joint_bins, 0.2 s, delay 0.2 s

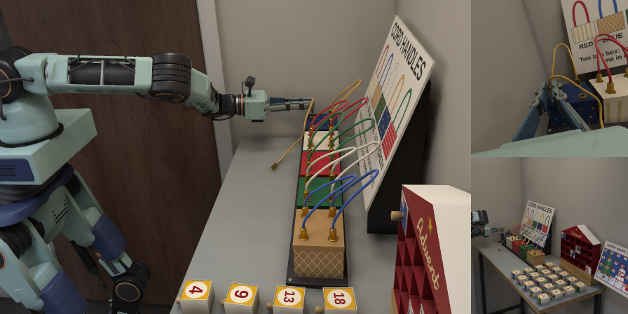R joints -2 93 59 93 -2 -87 122, 661 386 130, 99 15 -7, 15 -99 -2, 10. Torso joints 412. Base. Camera 725 -816 584, -22 86 -45, 98 19 -11

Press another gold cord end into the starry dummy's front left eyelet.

128 128 128 128 128 128 128 0 128 128 128 128
